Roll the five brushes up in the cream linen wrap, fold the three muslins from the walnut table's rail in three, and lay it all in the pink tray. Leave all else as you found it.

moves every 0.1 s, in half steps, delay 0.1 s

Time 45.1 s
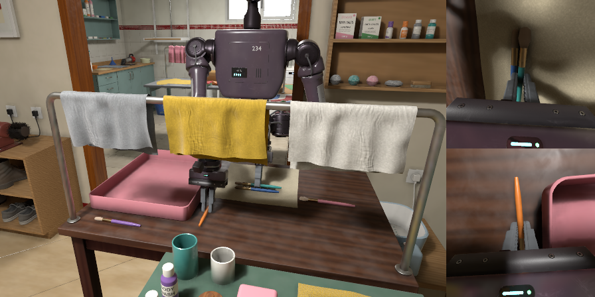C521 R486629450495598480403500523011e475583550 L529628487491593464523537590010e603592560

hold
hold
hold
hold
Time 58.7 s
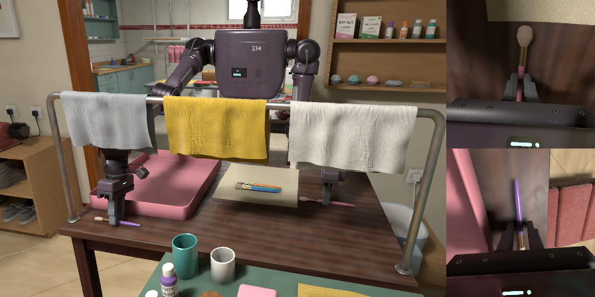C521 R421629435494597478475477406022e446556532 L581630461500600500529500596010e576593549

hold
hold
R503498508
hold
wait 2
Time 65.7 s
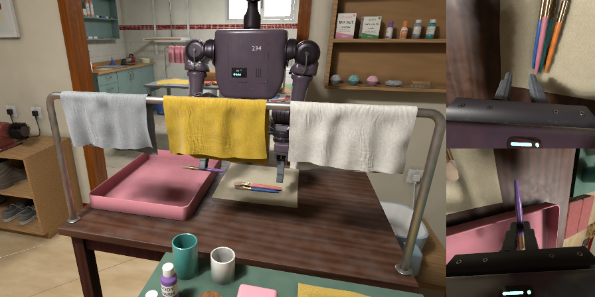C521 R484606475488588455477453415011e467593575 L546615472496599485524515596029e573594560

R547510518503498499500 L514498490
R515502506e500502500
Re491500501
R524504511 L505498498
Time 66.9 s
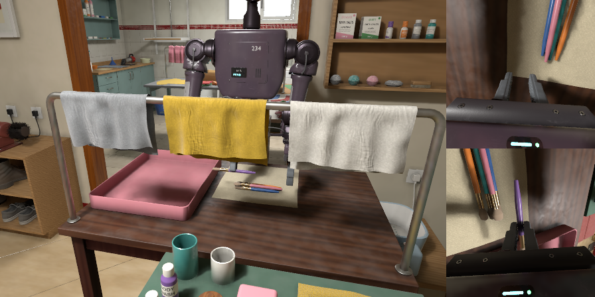C521 R509611484490590458477457413011e462592573 L552615467496599483524517596029e572594558

Re492496493
R507500505 L500498500
R537508514501500498500 L508498495
R562512521503500499500e511494472 L517498489
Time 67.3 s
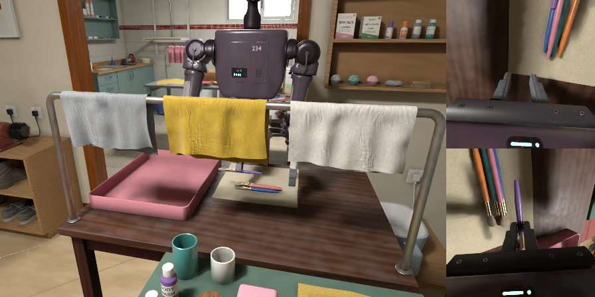C521 R513612485490590458477457413011e460591571 L554615466496599483524517596032e572594557

R546508515e503492475 L514500492
Re498496489
R500500504 L499498502500500500503
R515504510 L503496499
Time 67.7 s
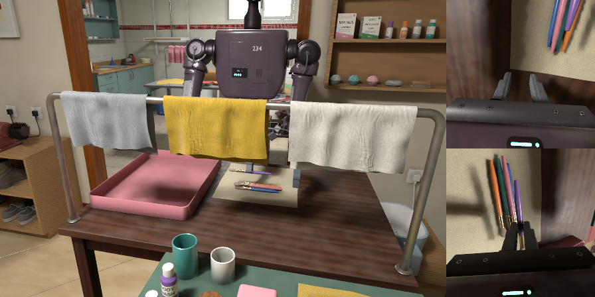C521 R521614487490591459477458412011e461590566 L556615464496599484524517596032e572594556

R539508515 L509498493498500499500
R544508514503500499500e517494479 L512500492
R532504512 L510498495
R516502508 L505498498
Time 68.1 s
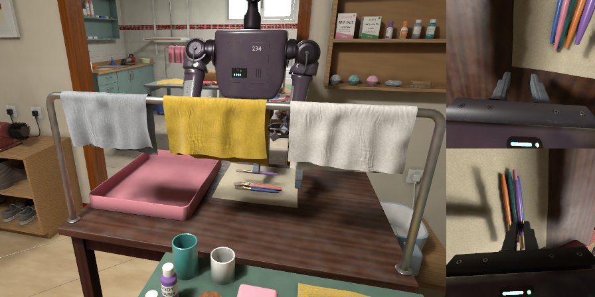C521 R528616490490591461476459412011e463589563 L558615463496598483524518596035e572594555

L499498502
hold
hold
hold
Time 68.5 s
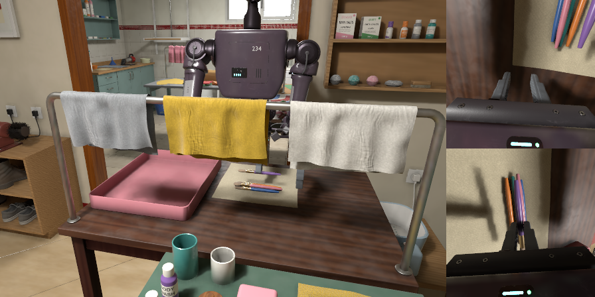C521 R530616490490591461476459412011e463588562 L558615462496598483524518596035e572594554

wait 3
R497500501
R498500499 L497498503
hold
hold
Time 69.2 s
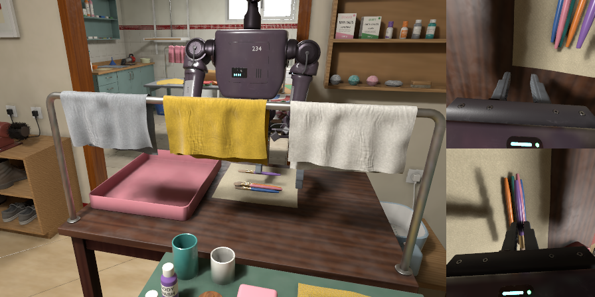C521 R529616490490591461476459412011e463589562 L558615462496598483524518596035e572594554

R497510501
R498522499
R499528497
R499526497
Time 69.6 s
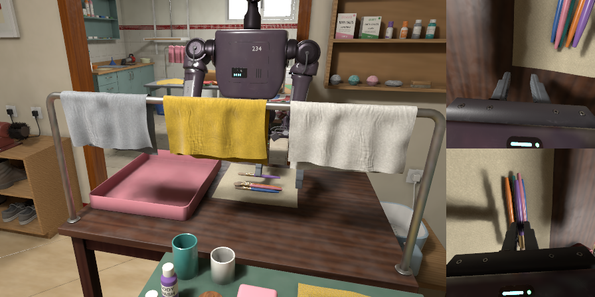C521 R529620489490591461476459412011e463589563 L558615462496598483524518596035e572594554

R498526499
R500524500
R500514500
hold
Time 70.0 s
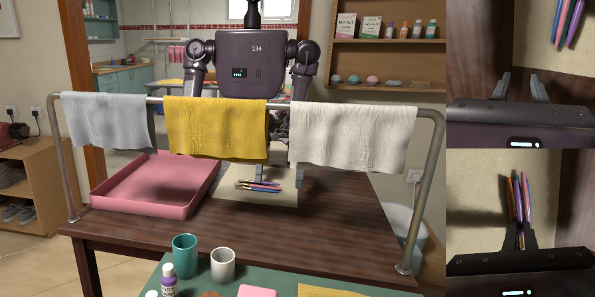C521 R529625489490591461477459412011e463589563 L558615462496598483524518596035e572594554

hold
R499498502500500500507
hold
hold
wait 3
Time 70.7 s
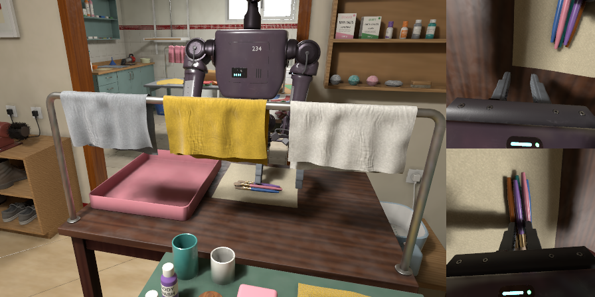C521 R529626488490591461477460412018e463589564 L558615462496598483524518596035e572594554

hold
hold
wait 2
R498486506 L497500503
R496470509500500500503 L492502503502500501500
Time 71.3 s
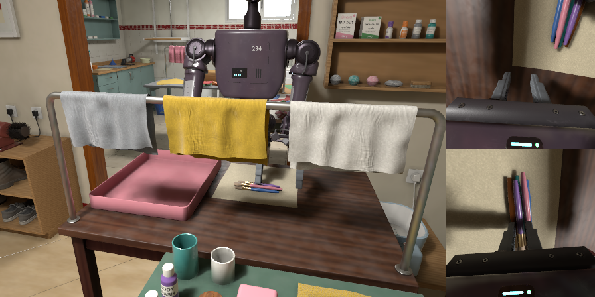C521 R529625489490591461476460412018e463589564 L558615462496598483524518596035e572594554

R494458511 L486506503503500499500
R487458506503500499505 L481508504503500499500
R471474493510500497500 L481508504504500500500
R456492481516500497503 L480508503504500500497
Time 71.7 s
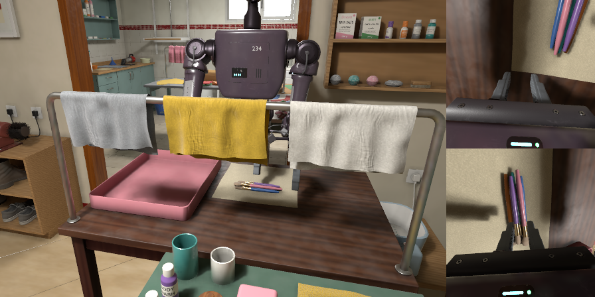C521 R527617489491592462476461411023e463589564 L555617463496599485524515596035e572594554

R449504472519500496500 L479508505503500499500
R444512468519500494503 L479508505503500499500
R442514467521498495500 L479510505504500500500
R441512469520498497500 L480510503504500500500
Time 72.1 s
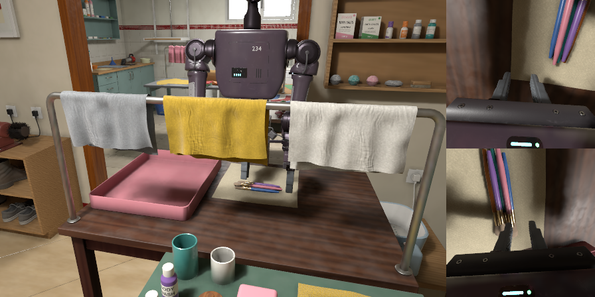C521 R515619483495597477475476406029e471592569 L550619463497599488524512596032e572594553

R450510475516500497500 L481508504503500499500
R459508478514500497503 L486504503503500499500
R471504485510500497500 L488502504
R480500490505500498500 L492502503
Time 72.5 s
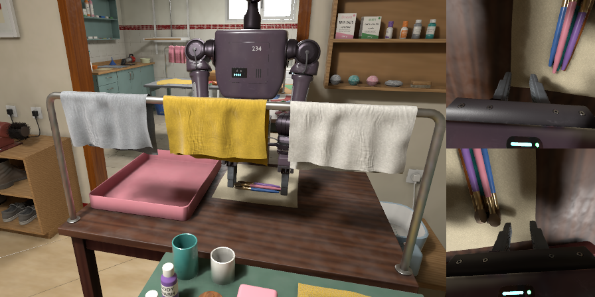C521 R505621477498599490476489404032e477591566 L547621464498600491524509597032e572593551

R488500498 L497500503
hold
hold
hold
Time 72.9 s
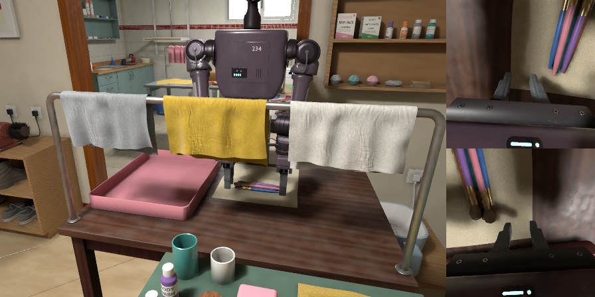C521 R503621476498600491476491403032e478590565 L546621464498600491524509597032e572593551

hold
L499500502
R499500502e497488497 Le504488495
Re498480499 Le507480498
Re500476500 Le507476498
Re500476500 Le507476498
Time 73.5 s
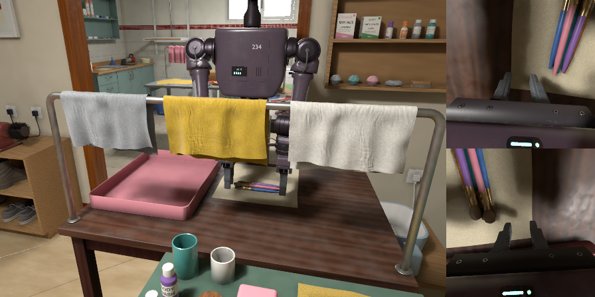C521 R503621476498600491476491403032e478588565 L546621464498600491524509597032e572591551

R499500502e500472500 Le511472498
Re501468503 Le511468498
Re501464503 L499500502500500500500e511464498
Re502462501 L499500502e511462498
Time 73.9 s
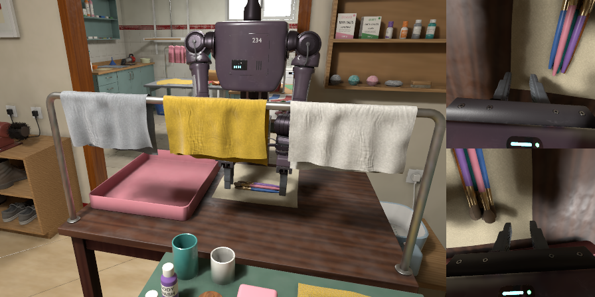C521 R503622476498600491476491403032e478582566 L546621464498600491524509597032e575585552

Re502460501 Le511460498
Re502460501 Le512460496
Re502460501 Le512460496
R501500503500500500500e501460498 Le510460495
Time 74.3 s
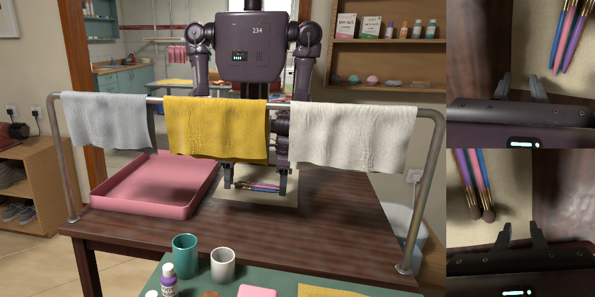C521 R503622476498600491476491403032e478573567 L546622464498600491524509597032e577577553

Re501460496 L499498502500500500500e510460495
R499498502e503460497 Le508460495
Re504458495 Le509460493
Re502458494 Le507458492
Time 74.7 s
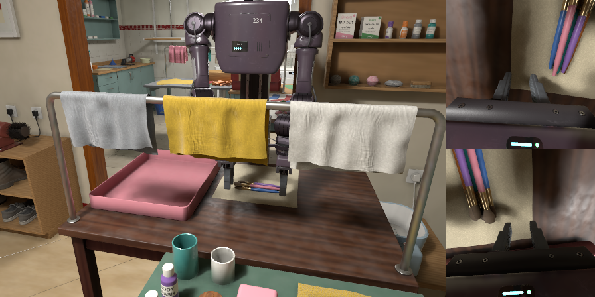C521 R503622476498600491476491403032e478565567 L546622464498600491524509597032e580568552

Re502462494 Le507462492
Re503468493 Le505470491
Re502474494 Le503476493
R499496502e502480494 Le500480494
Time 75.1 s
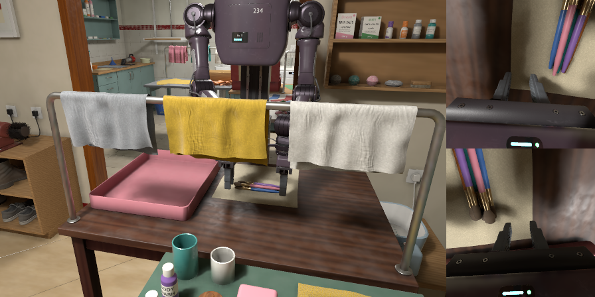C521 R503622476498600491476491403032e478556567 L546622464498600491524509597032e582560552

Re502486494 L499496502
hold
hold
hold
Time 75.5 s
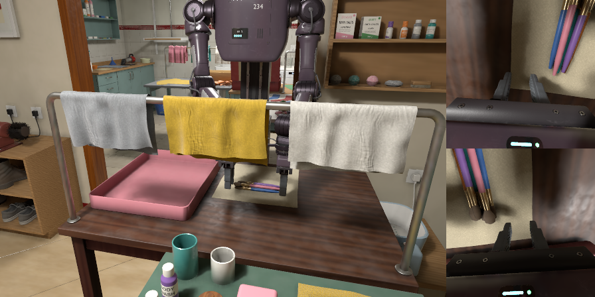C521 R503622476498600491476491403032e478554567 L546622464498600491524509597032e582557551

hold
hold
Re492494493
hold
Re487496489
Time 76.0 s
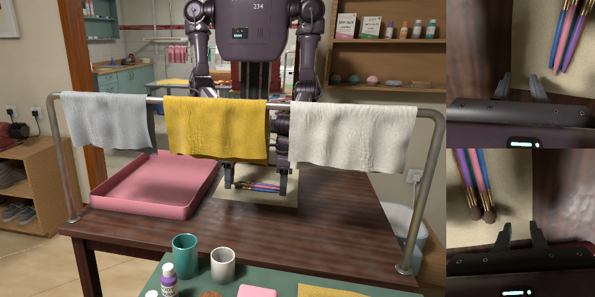C521 R503621476498600491476491403032e477553566 L546621464498600491524509597032e582557551

R499502502 L499502502
R496510499504500500500 L499510502504500500500
R499520497507500498500 L497520501507500498500
R500522496507500498500e506486468 L497522501507500498500
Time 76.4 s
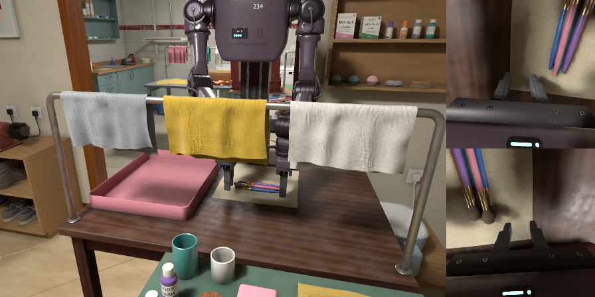C521 R503623475498600494476493403032e476553564 L546623464498600494524507597032e581557551

R498522495507500498500 L497522501507500498500
R497522497508500497500 L497522501507500498500
R498518499505500498500 L497518501505500498500
R500508500503500499500
